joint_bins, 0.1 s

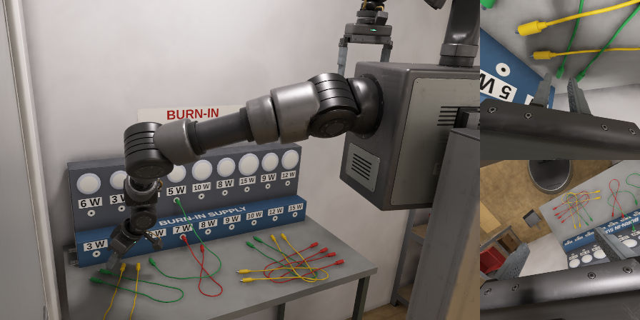R joints 154 -2 -98 103 -56 59 -150, 313 49 634, 0 0 -100, 0 100 0, 110. L joints 40 70 -83 72 -30 -29 146, 412 718 53, 24 44 -86, -88 48 0, 28. Torso joints 922. Base. Camera -601 601 712, 92 -23 -32, -23 -97 5

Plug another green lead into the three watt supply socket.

128 128 128 128 128 128 128 255 128 127 128 126 129 129 127 64 128 128 128 128
